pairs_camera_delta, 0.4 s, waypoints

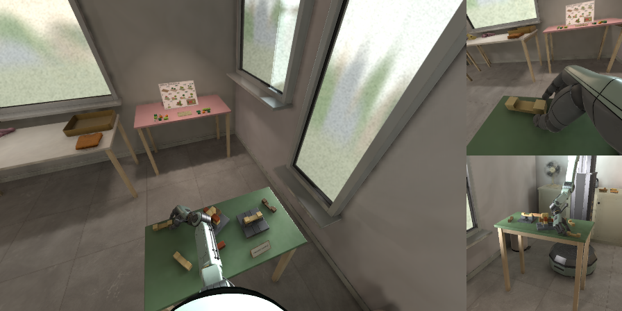R -346 374 957, -66 67 34, -26 -63 73, 24, tips 19 26 149, 20 86 150, 8 53 89, -14 49 79. Base. Head -4 40. Camera 1683, 0 -77 -64

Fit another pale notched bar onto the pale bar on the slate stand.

grip=-12 thumb thumb_x=+0 thumb_y=+7 thumb_z=+0 index index_x=+1 index_y=-12 index_z=+0 middle middle_x=+0 middle_y=+0 middle_z=+0 ring ring_x=+0 ring_y=+0 ring_z=+0 | base forward=+0 left=+0 turn_left=+0.0 | head pan=+0.0 tilt=+0.2
